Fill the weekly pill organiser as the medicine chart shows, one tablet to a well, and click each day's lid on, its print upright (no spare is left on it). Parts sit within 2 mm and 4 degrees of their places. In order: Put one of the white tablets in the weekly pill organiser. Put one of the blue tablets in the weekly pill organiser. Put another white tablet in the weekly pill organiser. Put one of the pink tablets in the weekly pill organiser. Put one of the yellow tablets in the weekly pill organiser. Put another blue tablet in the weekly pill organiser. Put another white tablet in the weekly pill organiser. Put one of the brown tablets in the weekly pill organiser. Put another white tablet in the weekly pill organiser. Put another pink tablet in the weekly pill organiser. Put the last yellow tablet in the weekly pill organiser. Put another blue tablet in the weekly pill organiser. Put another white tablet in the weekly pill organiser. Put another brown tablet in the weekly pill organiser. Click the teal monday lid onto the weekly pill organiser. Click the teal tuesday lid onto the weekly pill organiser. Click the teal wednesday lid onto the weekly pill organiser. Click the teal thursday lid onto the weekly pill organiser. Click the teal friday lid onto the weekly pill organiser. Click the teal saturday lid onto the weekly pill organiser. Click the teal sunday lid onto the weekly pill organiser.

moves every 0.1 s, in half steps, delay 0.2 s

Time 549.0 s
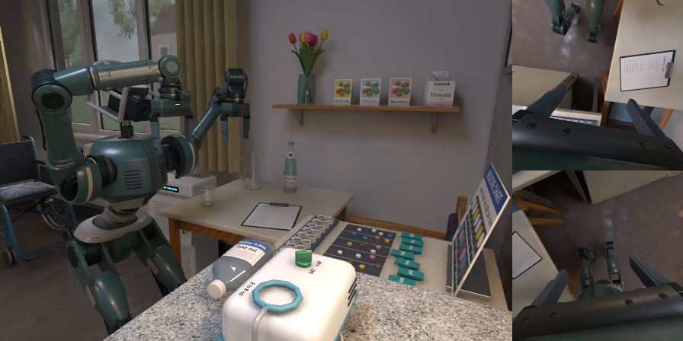C512 R436536493500600500443500418110e370497463 L478540553501600499557500582110e461504623

hold
R500496500 L500496500
R500486500e500486500 L500486500e500486500
R500472500e500470500 L500472500e500470500
R500460500e500460500 L500460500e500460500
R500450500e501458502 L500450500e499456498
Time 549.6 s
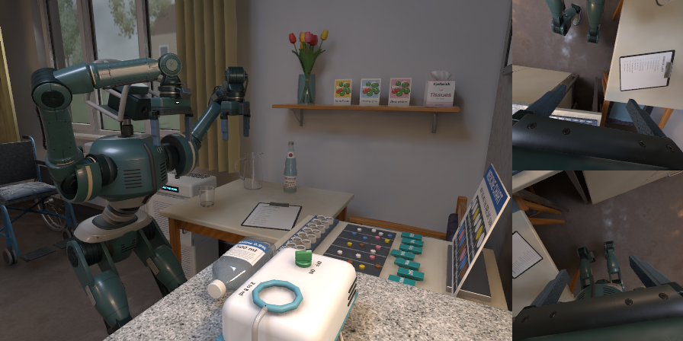C512 R437533493500600500443500418110e370494463 L478536553501600499557500582110e461501623

R500450500e501456502 L500450500e499456498
R500454500e501456502 L500454500e499456498
R500458500e500458500 L500458500e500458500
R500458500e500458500 L500458500e500458500
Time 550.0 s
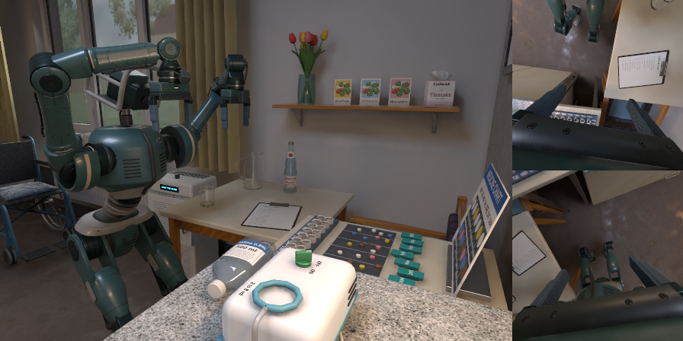C512 R436522493500600500443500418110e370485464 L478526553501600500557500582110e460492623

R500460500e500458500 L500460500e500458500
R500458500e500458500 L500458500e500458500
R500460500e500460500 L500460500e500458500
R500460500e499460498 L500460500e500460500
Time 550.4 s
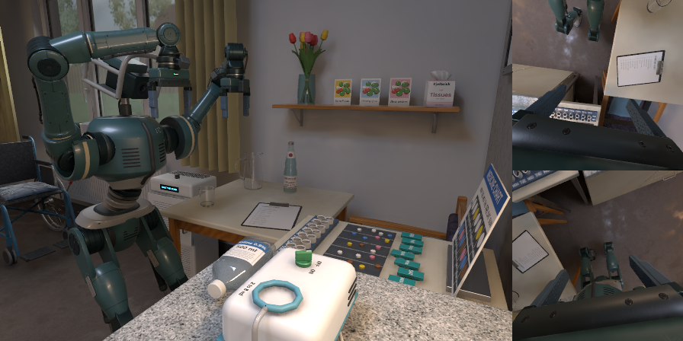C512 R437513493500600500443500418110e370476464 L478517553501600499557500582110e460482623

R500460500e500460500 L500460500e500460500
R500460500e500460500 L500462500e500460500
R500468500e499460498 L500468500e503462501
R500482500e498470496 L500482500e504472503
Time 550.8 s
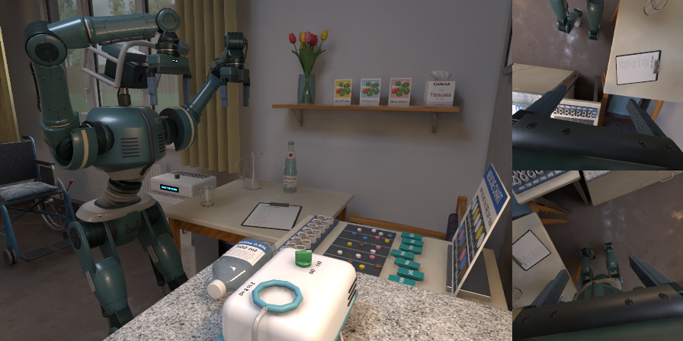C512 R437506493500600500443500418110e370469464 L478509553501600499557500582110e460476623

L500494500
hold
hold
hold
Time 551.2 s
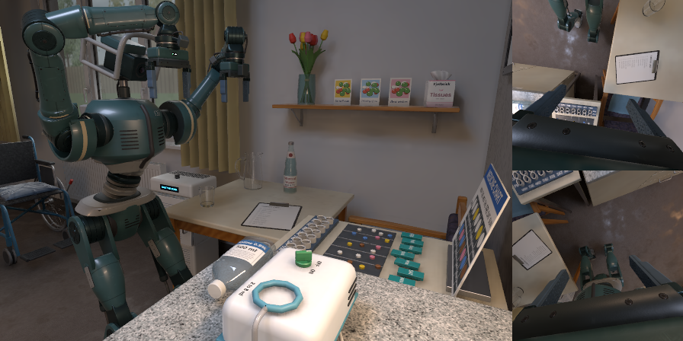C512 R437502493500600500443500418110e370463463 L478506553501600499557500582110e461470624

hold
B502500498
B510500493
B521500485
B533500477
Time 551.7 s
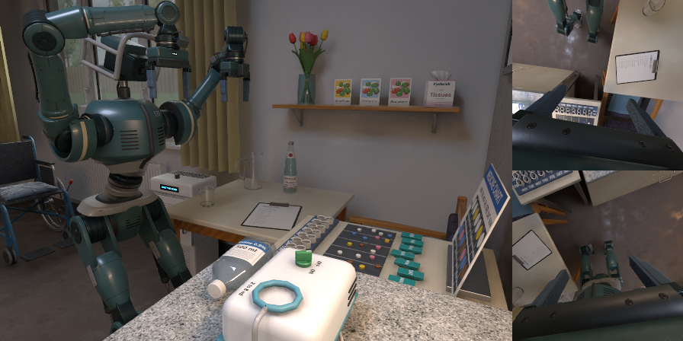C512 R437502492500600500442500418110e370463462 L479505552501600499558500582110e462470622

B544500470
B553499464
B559498459
B564498456
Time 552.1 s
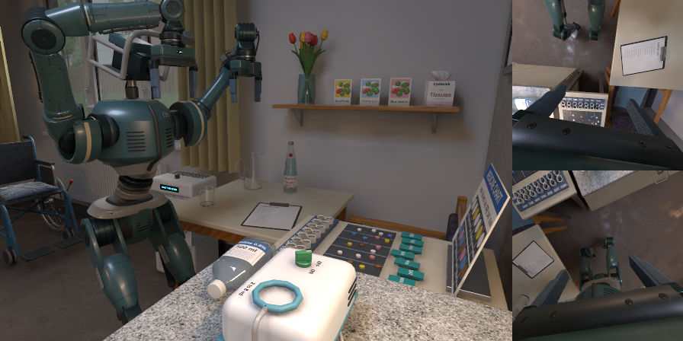C512 R444502479500600500437500422110e375463456 L490505536501600499563500577110e475470610

B565498454
B565498455
B562498457
B558499459
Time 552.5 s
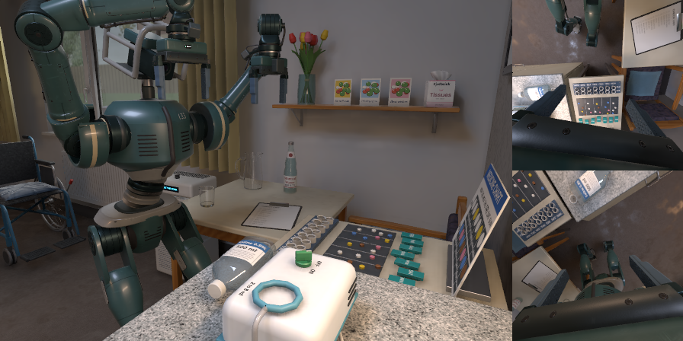C512 R455502453500600500427500432110e383463440 L509506504500600499573500568110e503470580

B550499464
B542499470
B532499477
B521500485
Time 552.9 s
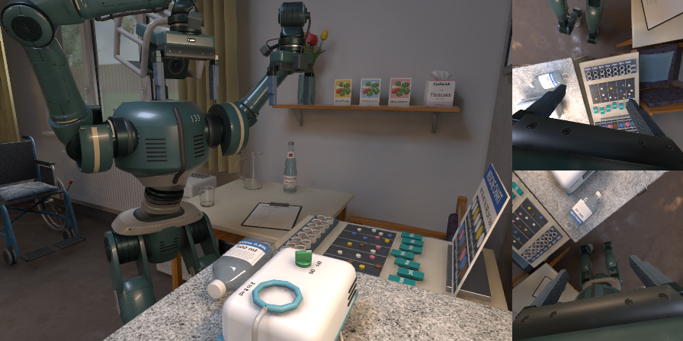C512 R462502430500600501420500441110e389463425 L521506474500600499581500559110e525470549

B509500494
hold
hold
hold
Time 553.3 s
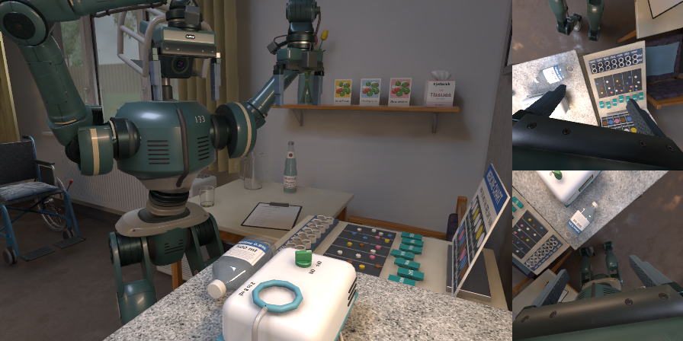C512 R463502422500600501417500444110e390463418 L524506464500600500583500556110e533470535

hold
hold
hold
E501501
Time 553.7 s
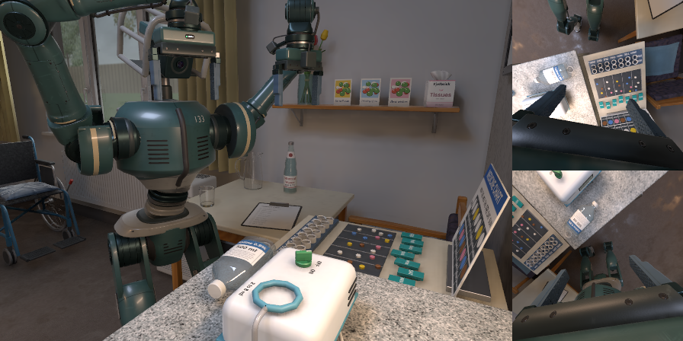C512 R463502423500600500417500443110e390463419 L523506464500600499583500556110e532470536

E516516
E541544
E569572
E583587
E576580
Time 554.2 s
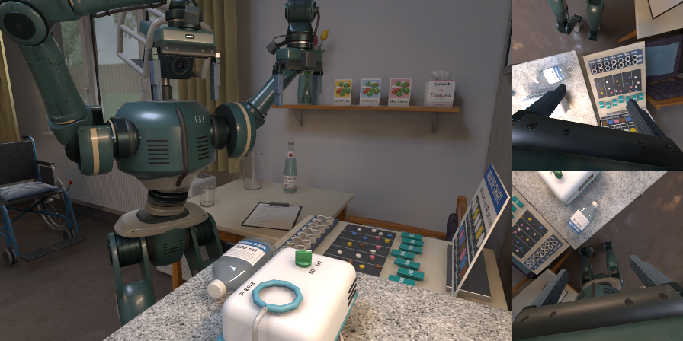C512 R463502423500600500417500443110e390463419 L523506464500600499583500556110e532470536

E551554
hold
hold
hold
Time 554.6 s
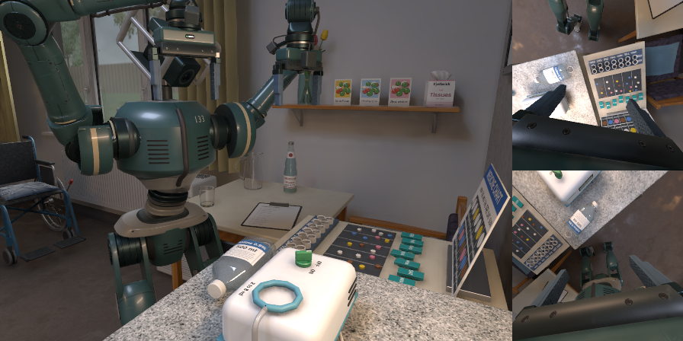C512 R463502423500600500417500444110e390463419 L523506464500600499583500556110e532470536

hold
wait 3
L503500501
L509500505499500498500
L519500509497498499500e499502513
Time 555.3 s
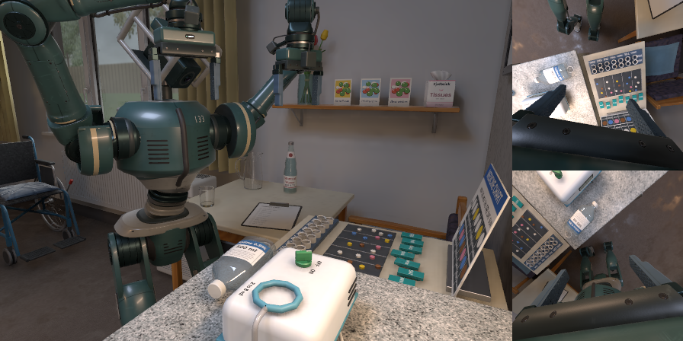C512 R463502423500600500417500444110e390463419 L524506464500600499583500556110e532470536

L530500514497498497500e496502521
L539498521496498495500e496504528
L548500526496498495500e499508533
L557500532495498493500e499510539
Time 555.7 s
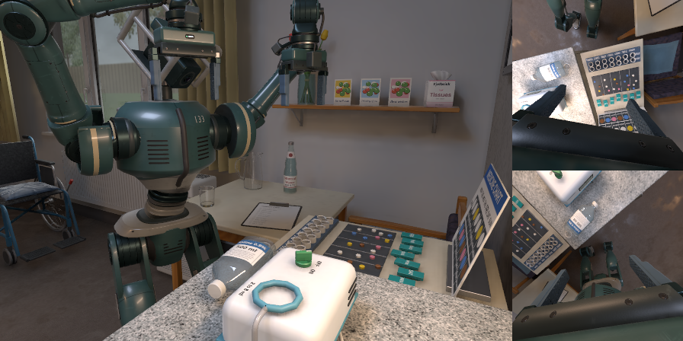C512 R463502423500600500417500444110e390463419 L528506467502600497582500557110e532471539

L564502538495496493500e497512545
L567506546495498493500e497516549
L572512552493498494500e498522553
L573518560496500495500e497528555
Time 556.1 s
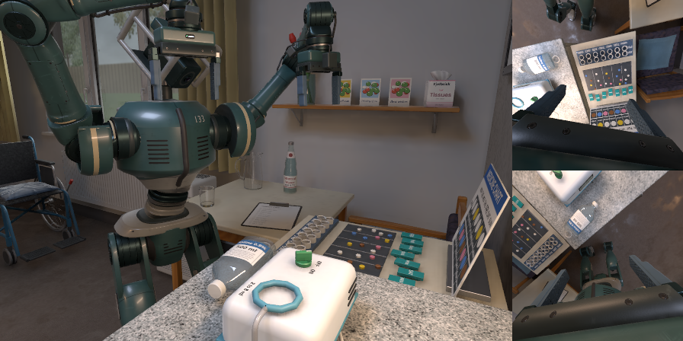C512 R463502423500600500417500444110e390463419 L543506475507600493581499559110e532474550

L575524566496502495500e499532555
L574532569497502497500e500538556
L571542570497504497500e501542554
L566552570499508498500e502548551
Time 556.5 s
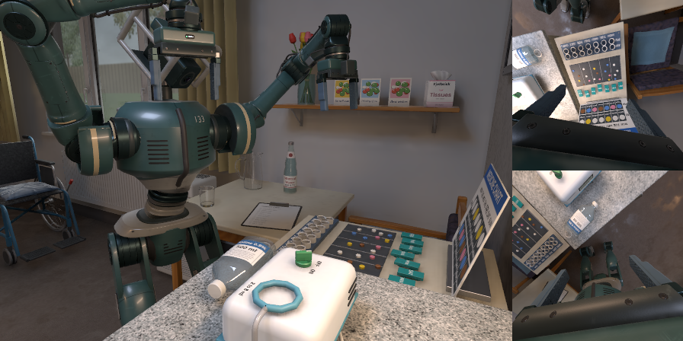C512 R463502423500600500417500443110e390463419 L557510487509599489581499558110e532479559

L560562566500512500500e506552545
L553570560501514502500e508556540
L547578554501518502500e510560535
L538584545502522504500
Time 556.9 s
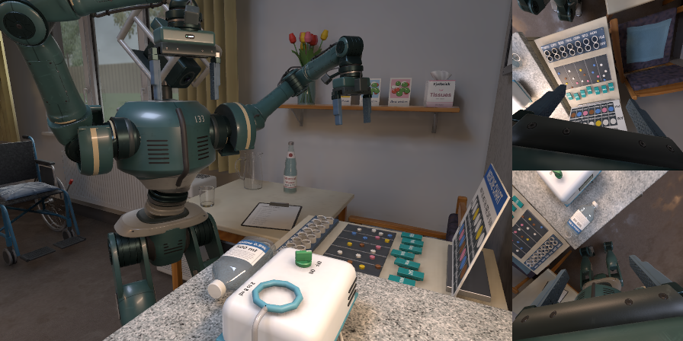C512 R463502423500600500417500443110e390463419 L572524502508599487586500551110e533493572

L531588533503526503500
L524592520503528503500e516560513
L517590510503532503500e520566507
L512588502503534503500e520560500
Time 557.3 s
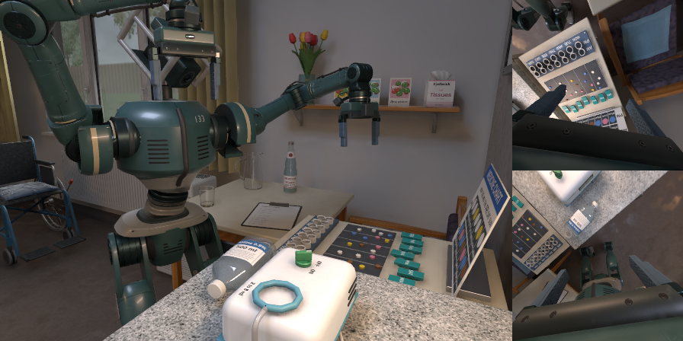C512 R463502423500600500417500443110e390463419 L579543509503599487594502534110e536506577

L506584493505536502500e521554493
L502578484505538502500e521548489
L500572478504538500500e523540482
L496566476506538498500e521538483
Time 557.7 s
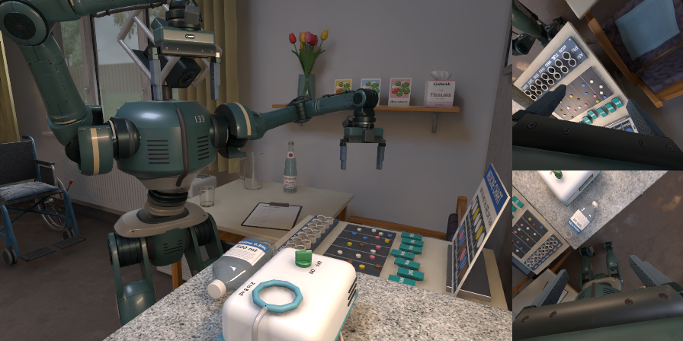C512 R463502423500600500418500443110e390463419 L580561508498599489600503507110e541518575

L494558474506538498500e521532478
L495550472506536498500e519524479
L495544474506534498500e519520479
L494536476506532498500e517518478
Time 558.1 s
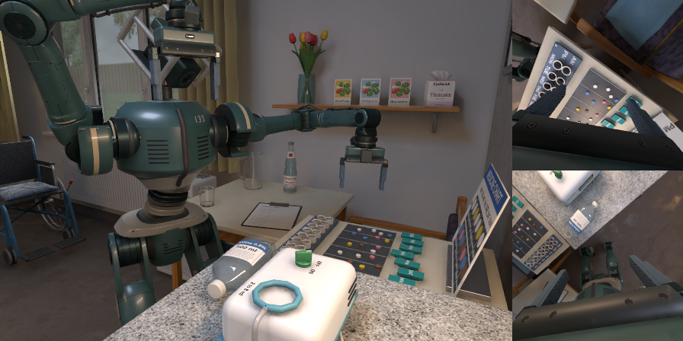C512 R463502423500600500417500444110e390463419 L580573503497600493598502483110e544523572

L495530478506528498500e514514481
L496524480503524497500e510510483
L498518484503520497500
L497514488504516498500
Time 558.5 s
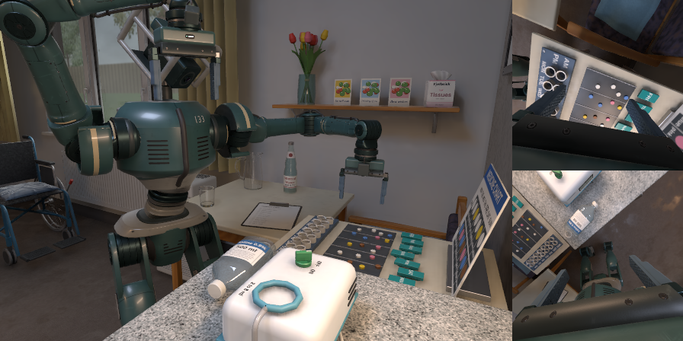C512 R463502423500600500417500443110e390463419 L579581497499600498591500459110e548528566

L499510492502510499500
L498506496502506499500
hold
hold
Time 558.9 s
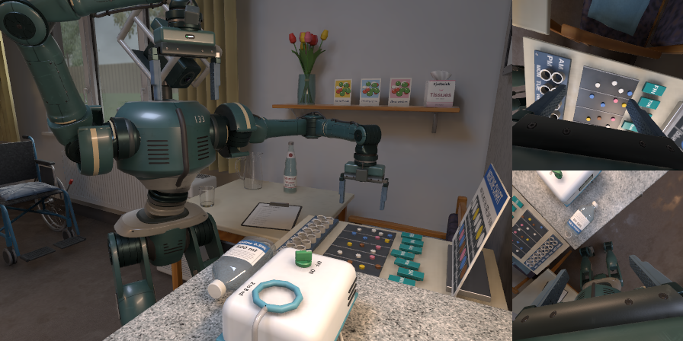C512 R463502423500600500417500443110e390463419 L578583495499600500587500451110e549529565

hold
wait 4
L500512500
L501526502499500498460
L501544502499500498460
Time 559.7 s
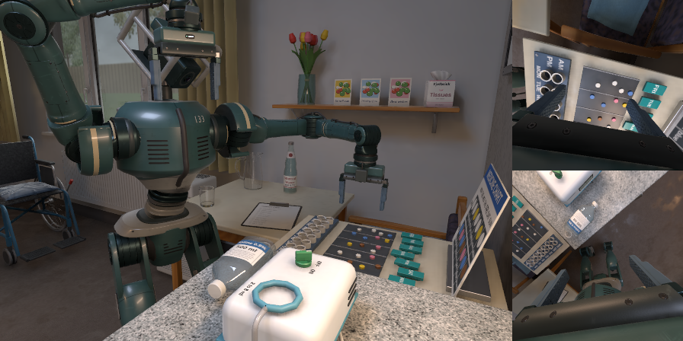C512 R463502423500600500417500444110e390463419 L578583495500600500587500451110e549529564

L498552501500500500460
L498536501498500501460
L500514500500500500460
L500500500500500500460
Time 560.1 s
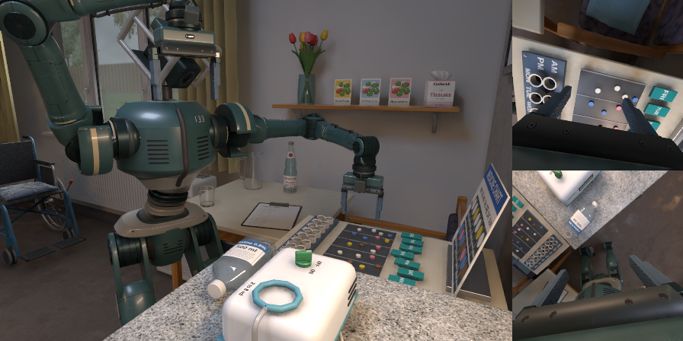C512 R463502423500600500417500444110e390463419 L578593495500600500587500451083e549530565

L500498500500500500460
L500498500500500500460
L500500500500500500465
hold
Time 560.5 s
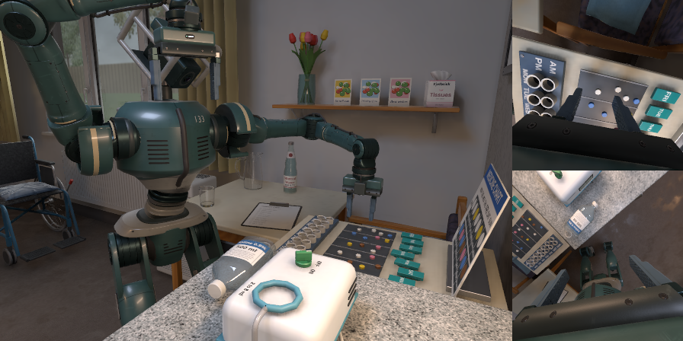C512 R463502423500600500417500444110e390463419 L578593495500600500587500451051e549530564

hold
hold
L500518496497502499500
L498536490497504499500
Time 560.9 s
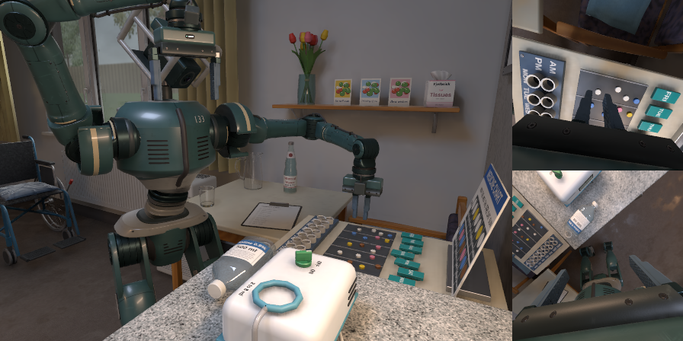C512 R463502423500600500417500444110e390463419 L578593495500600500587500451021e549530564

L499540492
L501532497
L500520500
L500510500
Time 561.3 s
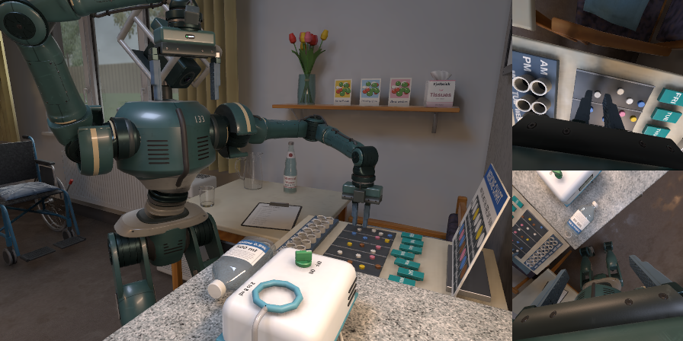C512 R463502423500600500417500444110e390463419 L578599494500600499586499449021e550531563

hold
hold
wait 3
L500500500499500498479
hold
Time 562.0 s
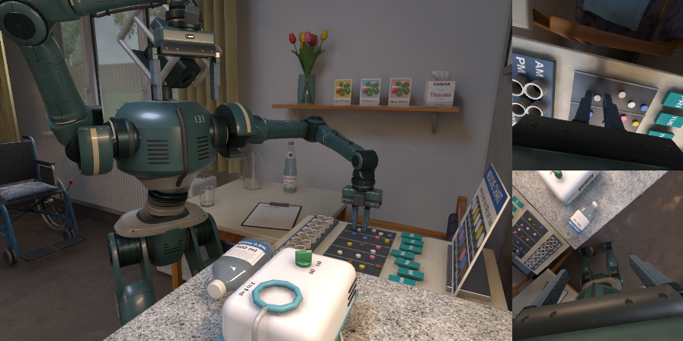C512 R463502423500600500417500444110e390463419 L578601494500600499586499449021e550532563

hold
hold
L498488501
L496468502
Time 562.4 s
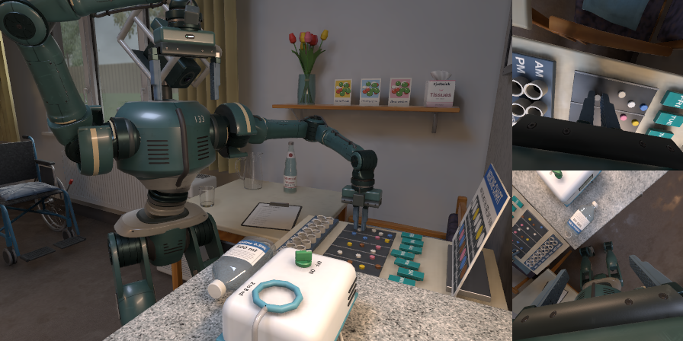C512 R463502423500600500417500444110e390463419 L578601494501600498586498449012e550531563

L482456508
L459460521
L435476536501500502500
L417494546
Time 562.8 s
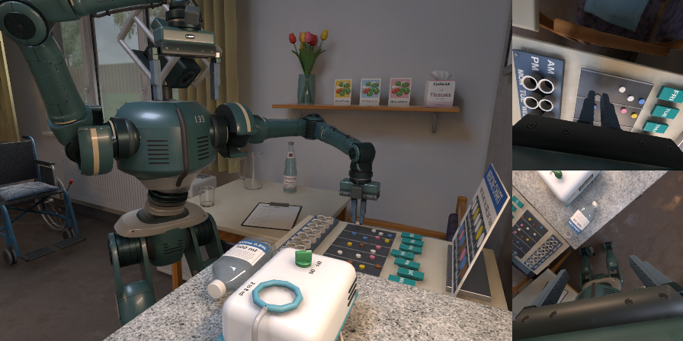C512 R463502423500600500417500444110e390463419 L574594496502600498586498449012e548528567

L421504544
L442508533
L467506518
L488504507
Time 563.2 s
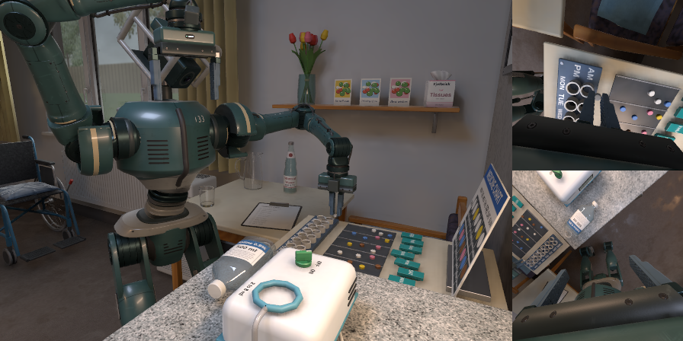C512 R463502423500600500417500444110e390463419 L559594504501600498586498449012e542521575

hold
hold
hold
hold
L498510501
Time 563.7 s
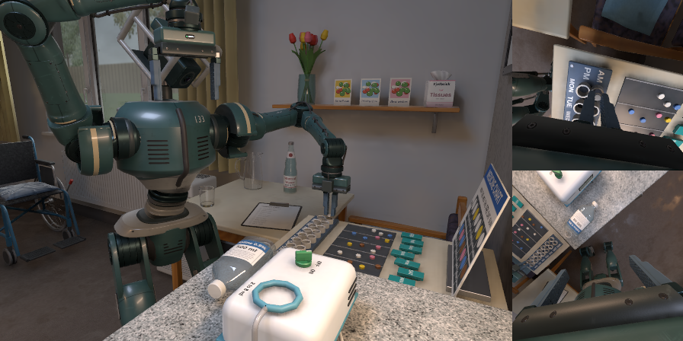C512 R463502423500600500417500443110e390463419 L557594506500600499586499449012e540519577

L498518501
L498514501
hold
hold
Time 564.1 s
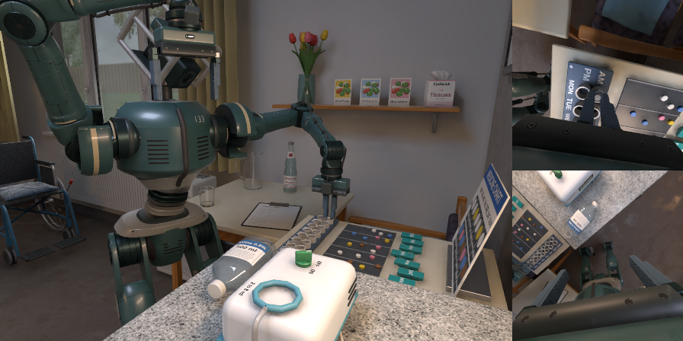C512 R463502423500600500417500443110e390463419 L556597506500600499586499449012e540519577

hold
hold
L500500500500500500510
L500500500500500500509
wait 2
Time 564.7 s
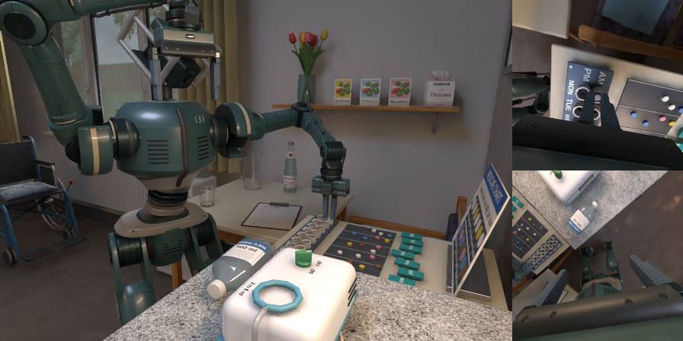C512 R463502423500600500417500444110e390463419 L556597506500600498586499449012e540519577

L500496500
L501488497
L508484488
L520484474
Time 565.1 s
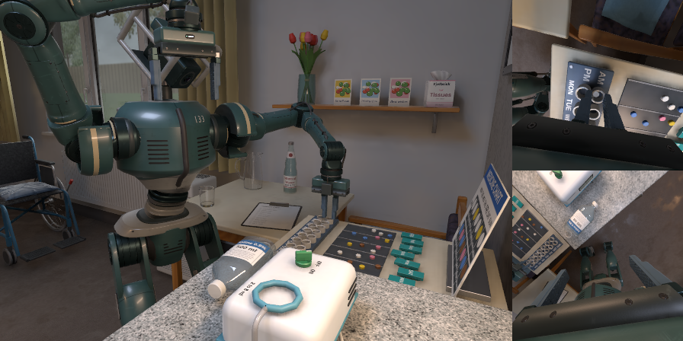C512 R463502423500600500417500444110e390463419 L556596506500600499586499449021e540519577

L533490460
L543498447
L547506441
L547516441
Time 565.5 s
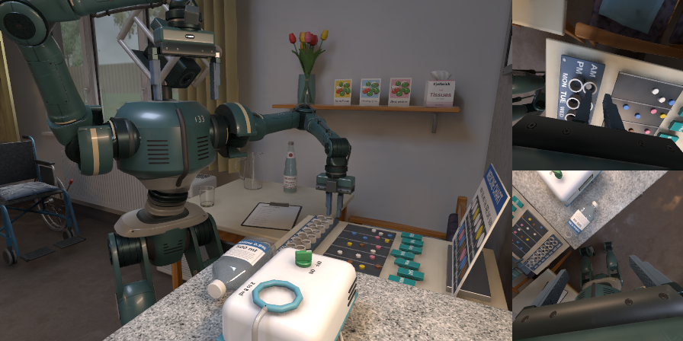C512 R463502423500600500417500444110e390463419 L561593499500600499586499449021e545525570

L538522451
L525524468
L515522483
L506522493
